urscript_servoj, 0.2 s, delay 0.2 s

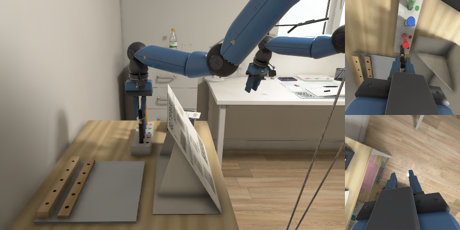R joints -28 40 47 -4 -69 3, 657 81 980, 30 9 -95, 43 -90 5, 34. L joints 49 29 66 0 -96 -57, 427 612 966, 0 -1 -100, -15 -99 1, 15. Torso joints 831. Base. Camera -605 642 1345, 93 -14 -35, -14 -99 1
servoj([-0.4954, 0.7041, 0.8229, -0.0647, -1.2100, 0.0523]) # right
rq_move(162) # right
servoj([0.8535, 0.5057, 1.1601, 0.0040, -1.6720, -1.0000]) # left
rq_move(214) # left
set_torso([0.831])
set_base([0.000, 0.000, 0.0000])

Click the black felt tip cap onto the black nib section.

servoj([-0.4959, 0.7053, 0.8206, -0.0651, -1.2091, 0.0528]) # right
servoj([0.8543, 0.5072, 1.1009, 0.0041, -1.6130, -1.0011]) # left
rq_move(255) # left
set_base([0.000, 0.000, 0.0003])
